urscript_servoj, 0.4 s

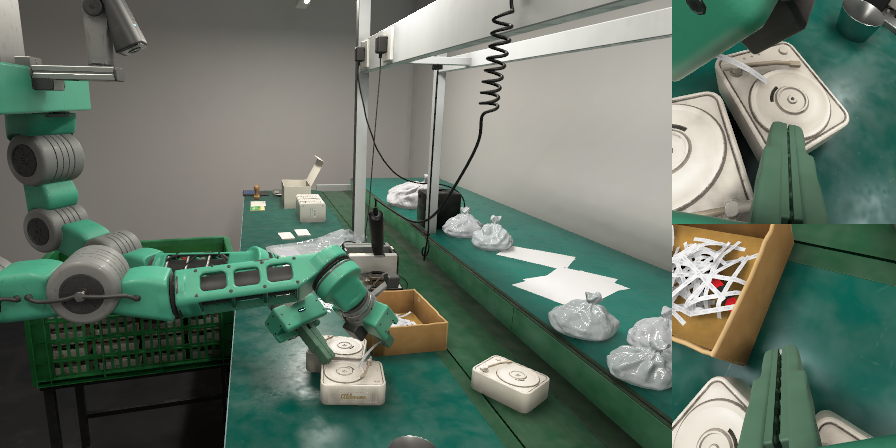R joints -2 18 62 14 43 -71 163, 727 -132 53, 55 36 -75, 55 -83 0, 1. L joints -29 3 56 39 39 -55 165, 605 -178 44, 53 -63 -57, -77 -64 0, 0. Torso joints 162. Base. Camera 469 -1010 515, 16 96 -23, 99 -16 1
servoj([-0.0271, 0.3206, 1.0845, 0.2517, 0.7564, -1.2465, 2.8363]) # right
rq_move(252) # right
servoj([-0.5010, 0.0507, 0.9724, 0.6784, 0.6788, -0.9520, 2.8742]) # left
rq_move(255) # left
set_torso([0.162])
set_base([0.000, 0.000, 0.0000])

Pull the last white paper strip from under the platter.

servoj([-0.0309, 0.3451, 1.0913, 0.2421, 0.7573, -1.2710, 2.8575]) # right
rq_move(255) # right
servoj([-0.5017, 0.0528, 0.9679, 0.6733, 0.6784, -0.9530, 2.8744]) # left
